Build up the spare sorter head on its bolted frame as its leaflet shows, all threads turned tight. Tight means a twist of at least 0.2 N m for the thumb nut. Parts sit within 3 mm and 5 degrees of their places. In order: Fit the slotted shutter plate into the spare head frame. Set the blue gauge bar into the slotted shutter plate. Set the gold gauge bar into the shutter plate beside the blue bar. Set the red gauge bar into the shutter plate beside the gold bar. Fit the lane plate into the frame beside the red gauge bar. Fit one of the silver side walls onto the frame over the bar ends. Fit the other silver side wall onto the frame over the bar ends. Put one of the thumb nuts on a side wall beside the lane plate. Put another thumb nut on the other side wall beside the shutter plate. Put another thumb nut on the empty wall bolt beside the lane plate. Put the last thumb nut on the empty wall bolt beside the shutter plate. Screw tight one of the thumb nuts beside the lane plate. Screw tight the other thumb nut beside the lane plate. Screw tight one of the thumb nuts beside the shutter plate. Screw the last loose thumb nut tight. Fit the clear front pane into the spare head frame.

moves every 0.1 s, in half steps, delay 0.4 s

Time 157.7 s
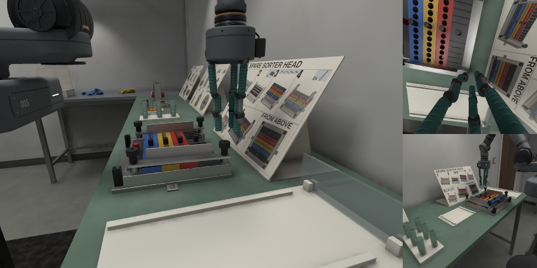C517 R514527368500600500538500592034e472412364

R505498505500414500500
R503496505500412500500
R503496503500412500500
R503498503500414500500
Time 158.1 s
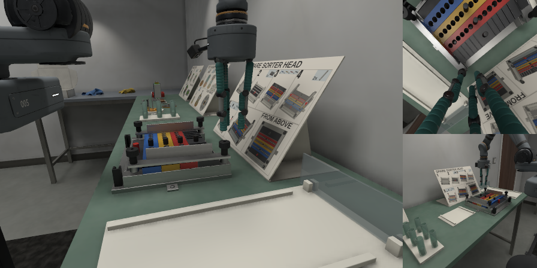C517 R515527369500600500465500594034e472412362

R505498505500414500500
R505496505500414500500
R503496505500412500500
R503496503498412500500
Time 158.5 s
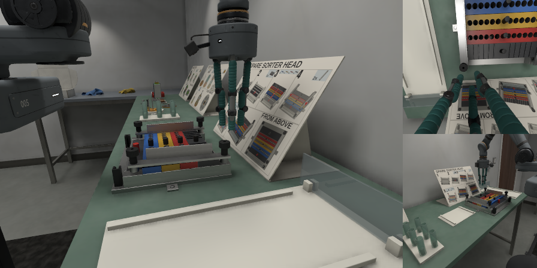C517 R516526370500600500415500553034e473412361

R505498503498412500500
R505498505500414502500
R503496505500416502500
R503496503500430500500
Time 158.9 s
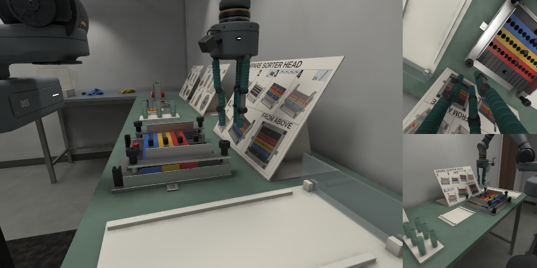C517 R516525371500600500401500489034e474412359

R501498502500450500500
R501500502500472500500
hold
hold
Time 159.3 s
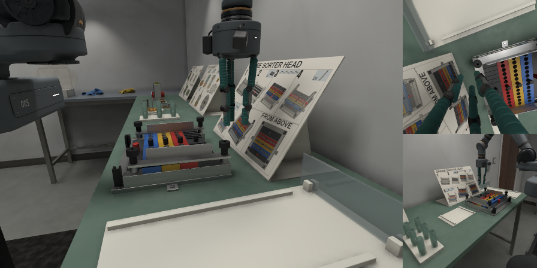C517 R517525372500600500422499437034e474413358

hold
B500500501
B500498508
B500495520
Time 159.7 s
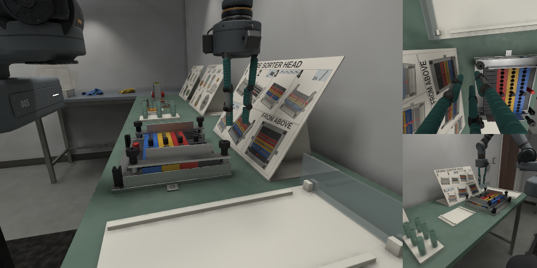C517 R517524372500600500440500420034e475413358

B500491535
B500487548
B499484559
B498482566
B497481570
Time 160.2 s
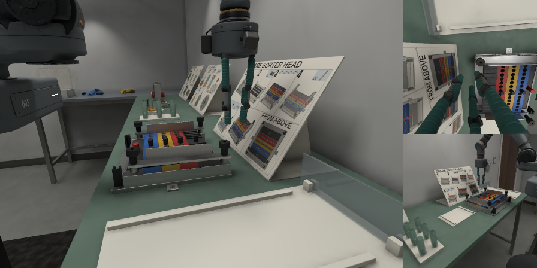C517 R516525376500600500443500418034e474413359

B496481572
B496481571
B495483566
B494486558
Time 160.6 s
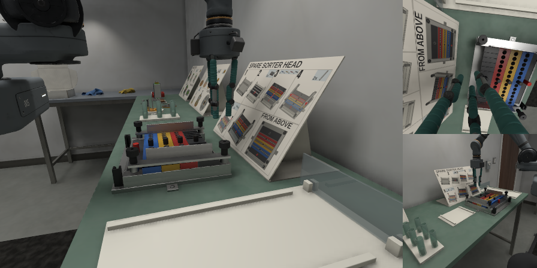C517 R508524393500600499459499409034e471413368

B495489547
B496492535
B497495521
hold
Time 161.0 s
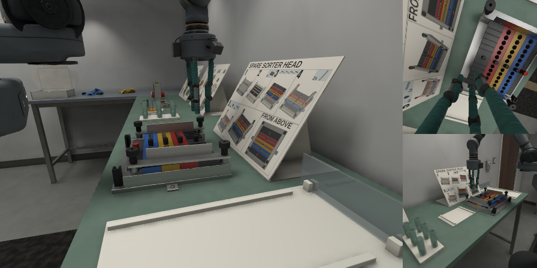C517 R494525410500600499478499402034e463413378

hold
hold
hold
hold
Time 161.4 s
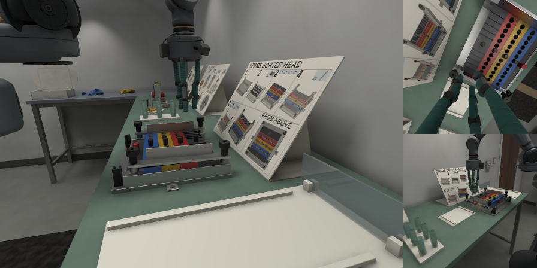C517 R486524416500600499488499401034e457413382

R522512520
R543524542
R547534544
R535532533
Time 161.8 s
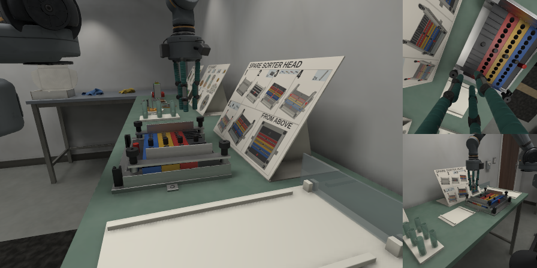C517 R487524416500600500487500401034e457413382

R517518514502502499500
R505504503
hold
hold
